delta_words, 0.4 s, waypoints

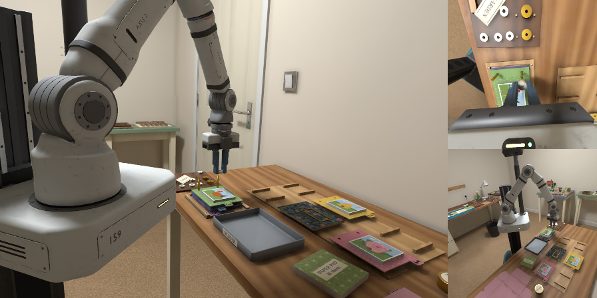R -1 268 898, 1 100 0, 88 -1 48, 18. Base. Camera 363, 1 22 98, 100 -4 0

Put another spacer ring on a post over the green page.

R left 4 down 7 away 7 close 6 B500500500
